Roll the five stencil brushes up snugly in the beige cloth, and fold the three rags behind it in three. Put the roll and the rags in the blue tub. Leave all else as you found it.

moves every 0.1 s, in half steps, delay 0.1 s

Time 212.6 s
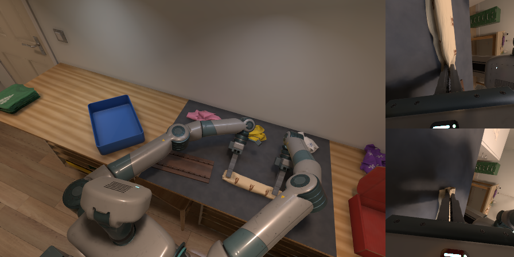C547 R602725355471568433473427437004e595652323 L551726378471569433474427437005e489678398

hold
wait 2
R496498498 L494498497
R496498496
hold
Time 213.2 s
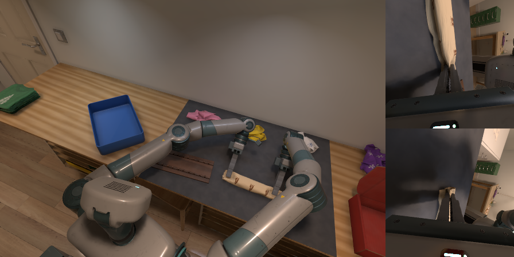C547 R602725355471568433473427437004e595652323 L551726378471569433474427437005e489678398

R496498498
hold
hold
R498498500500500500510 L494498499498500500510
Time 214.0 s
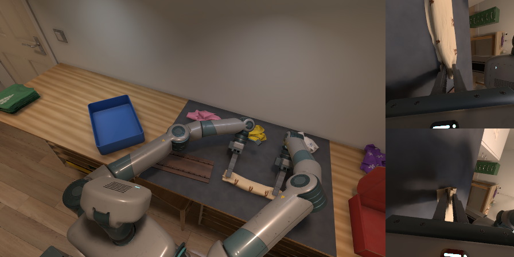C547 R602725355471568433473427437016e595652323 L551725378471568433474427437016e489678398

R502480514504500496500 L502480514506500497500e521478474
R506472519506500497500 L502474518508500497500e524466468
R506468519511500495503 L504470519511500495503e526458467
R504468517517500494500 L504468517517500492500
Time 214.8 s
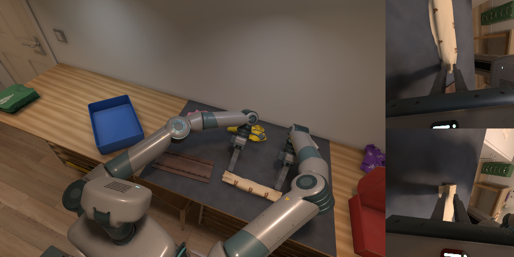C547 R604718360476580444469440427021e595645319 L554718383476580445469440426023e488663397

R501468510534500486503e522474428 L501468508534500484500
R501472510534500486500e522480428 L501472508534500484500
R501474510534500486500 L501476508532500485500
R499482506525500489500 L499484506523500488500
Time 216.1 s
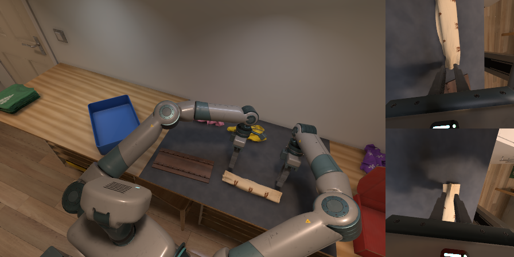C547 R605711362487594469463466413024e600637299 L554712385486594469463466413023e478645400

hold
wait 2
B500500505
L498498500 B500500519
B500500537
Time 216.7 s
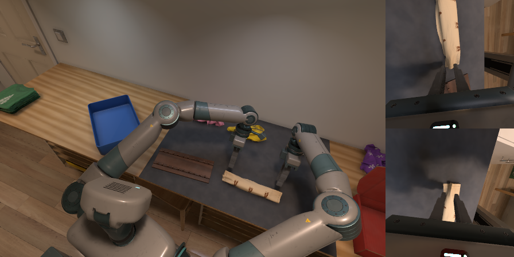C547 R605711364487594469464466413024e600637300 L553712386486594469465466413023e477645400

L496498504500500500500 B500500549
L494498501 B500500550
B500500542
B500500526
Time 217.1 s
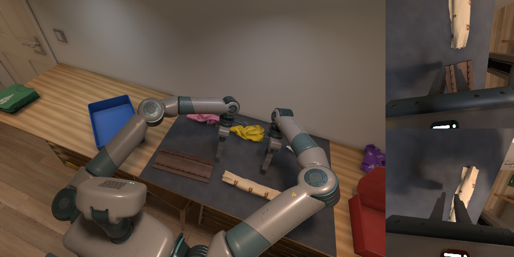C547 R591711386492594467477466409024e596636320 L537712400491594467477466409023e462645403

hold
hold
hold
hold
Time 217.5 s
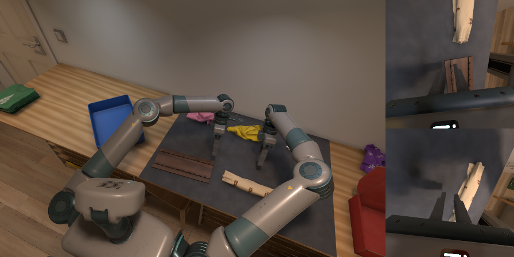C547 R589711389493594467480466408024e595637326 L535711402492594467480466408023e457645403

hold
R491498513506486497500 L491498511504486496503
R487498527513472493500 L487498525511474495500
R477498544517460490500 L478498540515464494500
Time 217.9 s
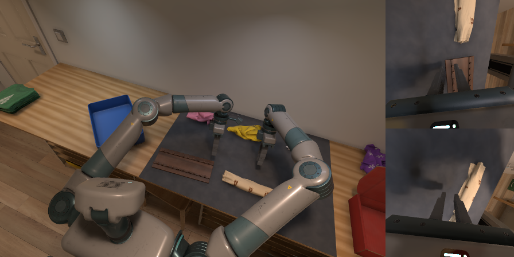C547 R588712390495595468483468407024e595636327 L534712403493594468483467407026e456645403

R470498557519456490503 L472496553517460492500
R464498569519456490500 L467496563517458492500e433472523
R460498576519456490500 L464496569515458492500e436470519
R455498584519454490500 L460498576515458492500e436470517
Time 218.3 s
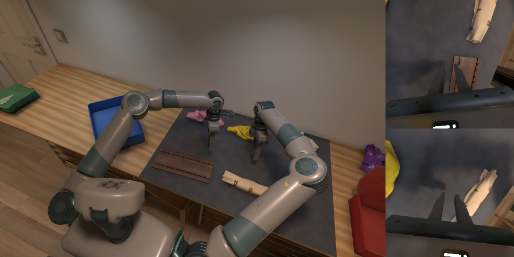C547 R584711399506597478504478403027e592635329 L530711412503597476503476403026e446640407

R450498589519454490500 L455498582515458492503
R447498595519454488500 L452496587517458492500
R445498601521454488500e454498555 L450496591517458492500
R442496604521454490503 L447494595517458492500
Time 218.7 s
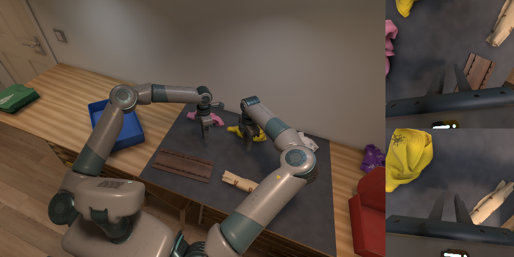C547 R576712414516598491528487405027e586634337 L523711425512598487525484404029e435635410

R438496606521454490500 L445494597517458492500
R436496608521456490500 L445494599517458492500e447484506
R436496608521456490500 L443494600517458492503e451484505
R436496608519456490500 L443494600517458492500e455484503
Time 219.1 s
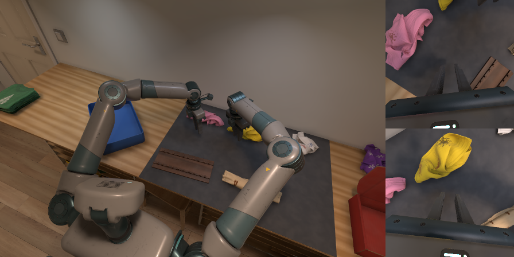C547 R567711431522597507551495414030e579634345 L515711441518598499546491412029e424632412

R436494608519454490500 L443494598517458492500e459492506
R436496608521454488503 L443494598517458492500e459504512
R438496606521454488500 L443496596517458492500e460512514
R439494602521454490500 L446496593517458492500e464514514
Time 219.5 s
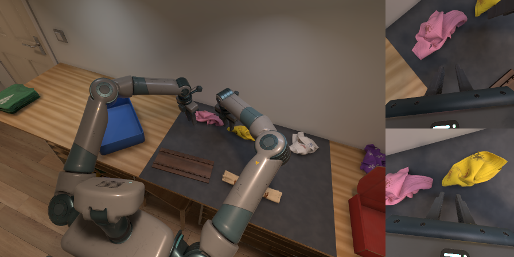C547 R557711449523595523571500429033e571636353 L506710457521597513565496424032e416629412

R441494596521454490500 L448496589517458494500e468520517
R444494590521454490500 L451494583517458494503e474516513
R447494585521454490500 L453494579517458492500e479516512
R451494577521454490500 L458494572519458492500e481518512
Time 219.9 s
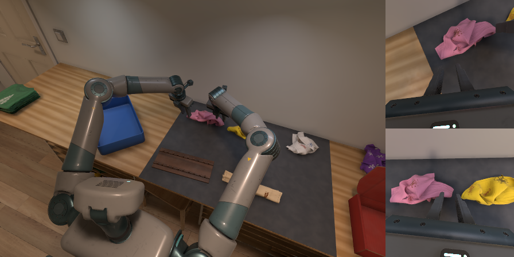C547 R547711465520590538586502450033e565639359 L497710472520594526581499442035e410631414

R456494572521454490503 L461492566519458492500e485520512
R461494562521456490500 L466492557519458492500e493514509
R466494553519458490500 L471494549517460494500e499512506
R476494534515470492500 L480496532513472495500
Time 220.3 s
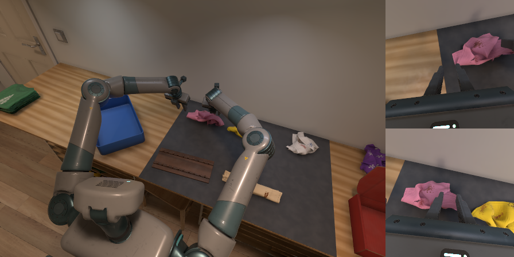C547 R540710477514584552596501473036e563643362 L491709483516590540593500462035e406632415

R488496517509482495500 L490496515506484497500
hold
hold
hold
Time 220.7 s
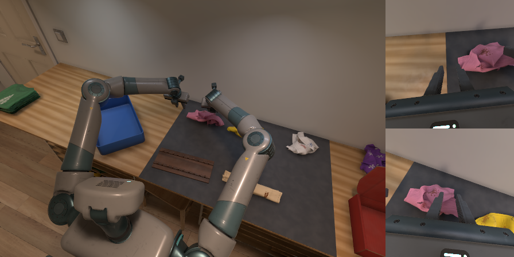C547 R538710480510581558599499483036e564644363 L489709486514588545596499471035e406633415

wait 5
R502498496 L502498498
hold
hold
hold
hold
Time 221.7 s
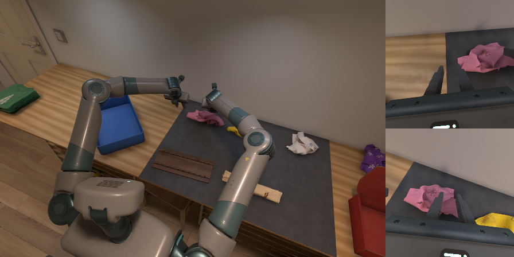C547 R538710480510581558599499484036e564644363 L490709486514588545596499471035e406633415

R501506506494502501500
R505514513488504503500
R508524523483506504500
R509530529481506504497
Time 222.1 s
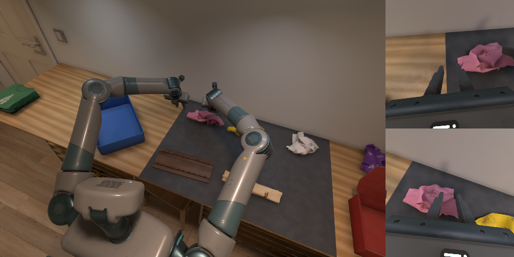C547 R539711481510583554598500482036e563646364 L490709486514588545596499471035e406633415

R508536533481506504500
R509538531481506504500
R507540527
R508544523
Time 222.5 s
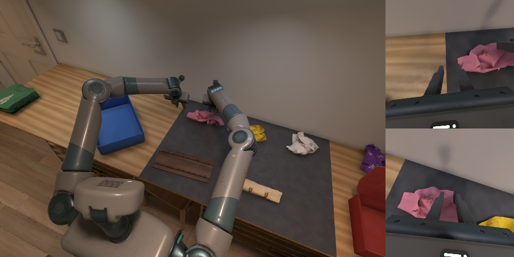C547 R540717487509589544598500479033e553654372 L490709486514588545596499471035e406633415

R506546521
R506544519 L500498496
R504536515
R503526510
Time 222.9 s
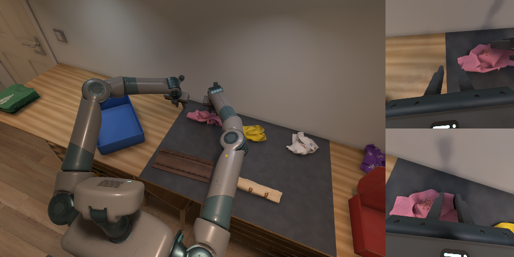C547 R541725491509590543598500479033e547661377 L490709486514588545596499471035e406633415

R503516506
R500512502500500500500
hold
hold
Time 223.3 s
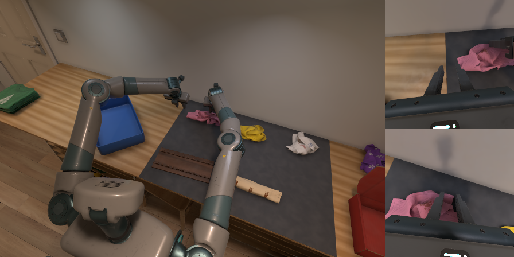C547 R542727492509590543598500478033e545664378 L490709486514588545596499471035e406633415

hold
hold
hold
R496502498500500500495
R494502499500500500489
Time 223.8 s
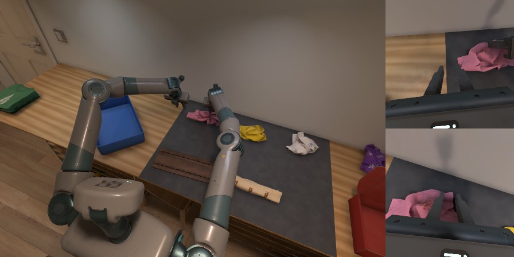C547 R542728493509590543598500479033e544665378 L490709486514588545596499471035e406633415

R494502499
R494502497500500500494
R492502499
R492502497500500500494
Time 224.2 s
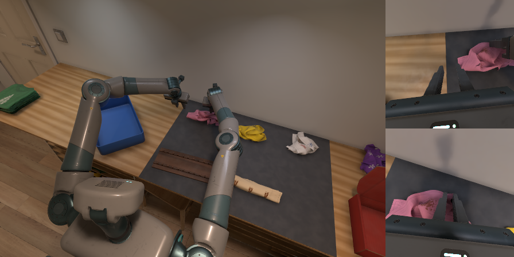C547 R541728493509590543598500479016e543666379 L490709486514588545596499471035e406633415

R490502499
R488502497500500500495
R488502499500500500495
R486502498
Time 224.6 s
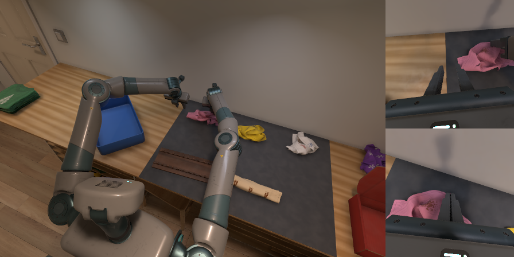C547 R540728493510590543598500478002e542666379 L490709486514588545596499471035e406633415

hold
hold
hold
hold
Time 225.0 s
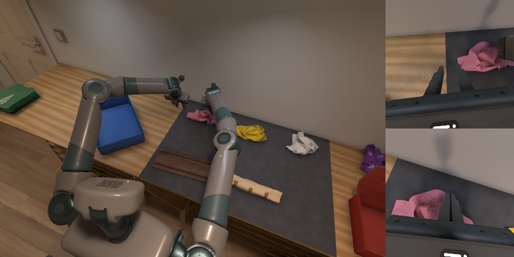C547 R539728494510590543598500478002e541666379 L490709486514588545596499471035e406633415

hold
R497486494502500500500
R499468490504500500500
R504446486506500499500
R508432483506500499500
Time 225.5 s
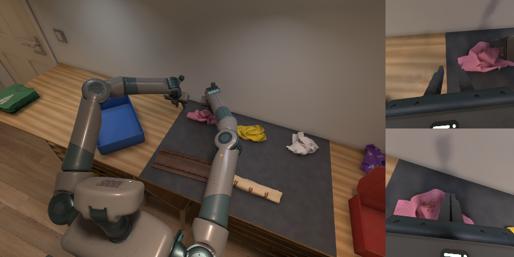C547 R539726493510589544598500478002e542665379 L490709486514588545596499471035e406633415

R509430473506502499500
R510434463504504500500
R513438451504504500500
R514438443502506500500e549442459
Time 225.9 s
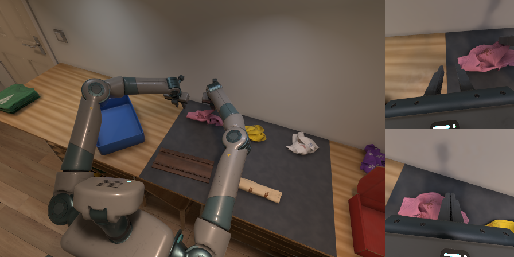C547 R540715489511588546597500477002e548656375 L490709486514588545596499471035e406633415

R515440437502506500500e547438455
R513444437502506500500e543444456
R512452443502506500500
R509460453502506500500
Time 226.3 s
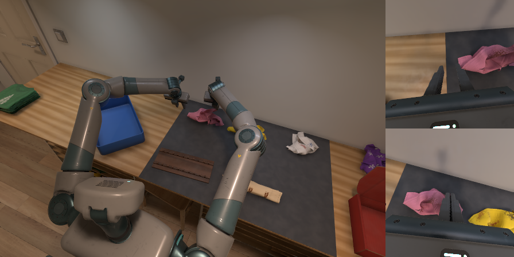C547 R542706480513587548597500474002e557645367 L490709486514588545596499471035e406633415

R505474468
hold
hold
hold
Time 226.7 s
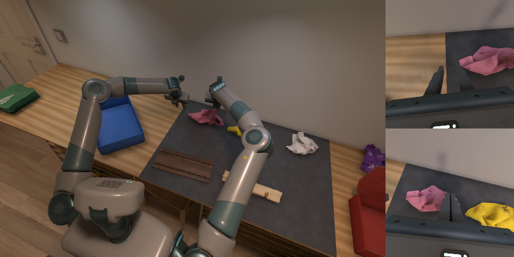C547 R543702476514587548596500472002e562640362 L490709486514588545596499471035e406633415

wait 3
R501486492500502498500
R502474486500504498500
R502460478500506500500
R503452474500506500500
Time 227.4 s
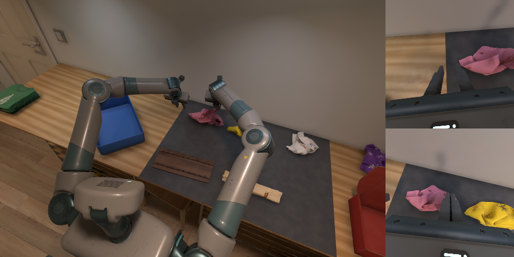C547 R544700475515587548596500471002e562639362 L490709486514588545596499471035e406633415

R505452474500506500500
R504458478500506500500
R504472484
hold
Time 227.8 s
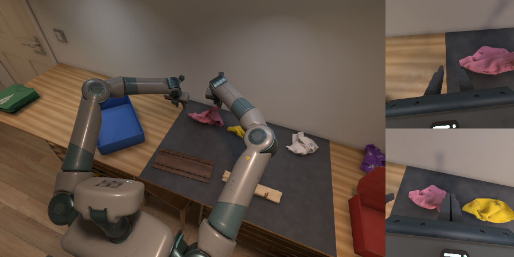C547 R544693471516587547595500467002e562635359 L490709486514588545596499471035e406633415

hold
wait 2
R498496498
hold
hold
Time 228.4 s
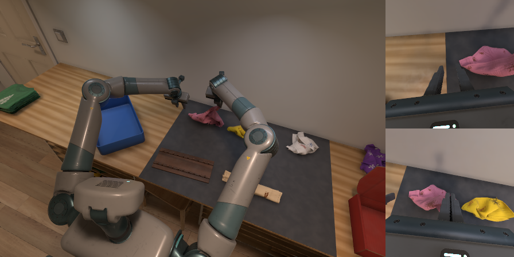C547 R545692471517587547594500467002e562634358 L490709486514588545596499471035e406633415

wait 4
L514506500494492501500
L530516499488484503500
L550526501483478504500
L560532503481476504497
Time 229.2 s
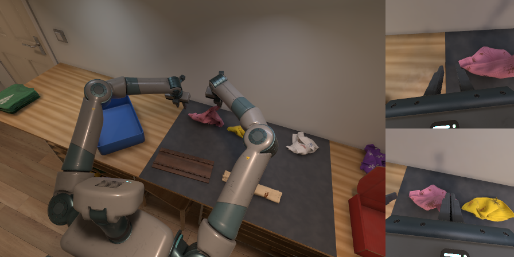C547 R544691471517587547594500467002e562634358 L491710486512590543597499475035e410634416

L562536503479476504500
L556540504481476504500
L538544506488482503500
L521548508
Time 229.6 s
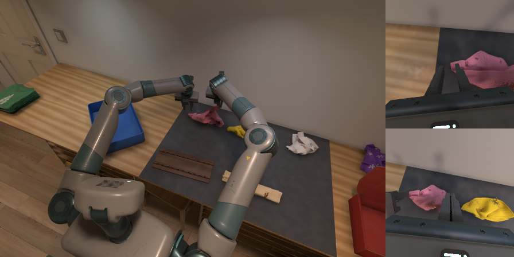C547 R545692471517587547594500467002e562634358 L501716487504594533599500488032e427643416

L507548513
L501546512
L499538510e518532504
L499528508
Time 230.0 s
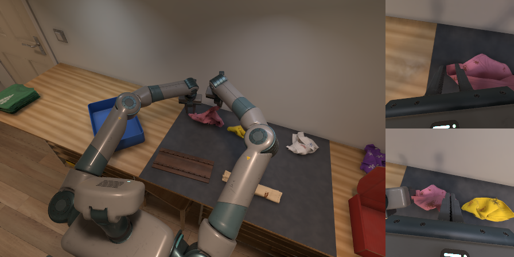C547 R544692471517587547594500467002e562634358 L504724489502595531600500493032e434651417

L499516506
L500512504
hold
hold
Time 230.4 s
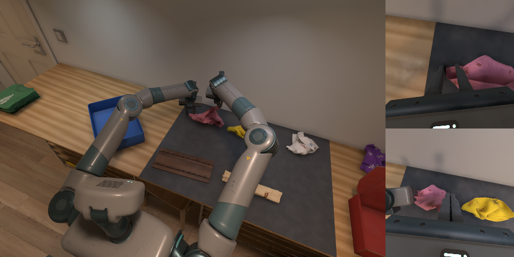C547 R545692471517587547594500467002e562634358 L504728491502595531600500492032e435653417

hold
hold
L500504498500500500495
L502502498500500500489
L504504498
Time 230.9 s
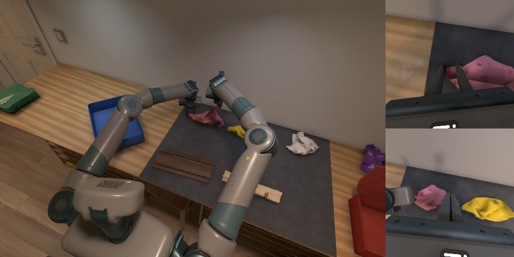C547 R544692471517587547594500467002e562634358 L504728491503595531600500492028e435653417

L504502496500500500495
L506502497
L506502497500500500494
L508502497
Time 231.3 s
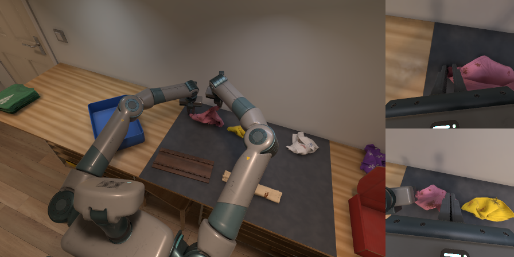C547 R544692471517587547594500467002e562634358 L505728491503595531600500492015e436654417

L508504497500500500495
L510504497500500500495
L511504495
hold
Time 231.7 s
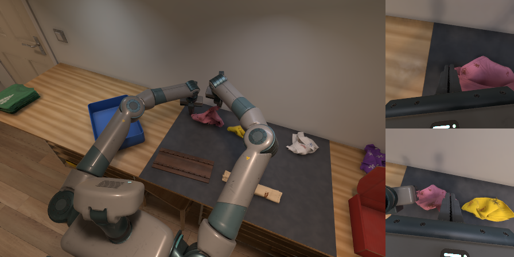C547 R544691471517587547594500467002e562634358 L506728491502595531600500493002e438655417

hold
hold
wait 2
R499496490502502498500 L499486490501502494500
R500490484502502496500 L496468483501504488500
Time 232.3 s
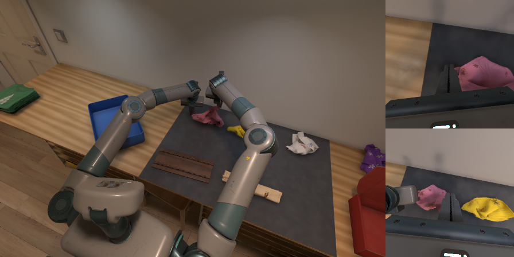C547 R544691471517587547594500467002e562634358 L506728491502595531600500493002e438655417

R500484478505504494500 L488444479502504482500
R499478474505504494500 L481426476502502480500e427444506
R501472476504504496500 L478414480504494480500e434440499
R506466481504504498500 L479412486506486483500e447444492
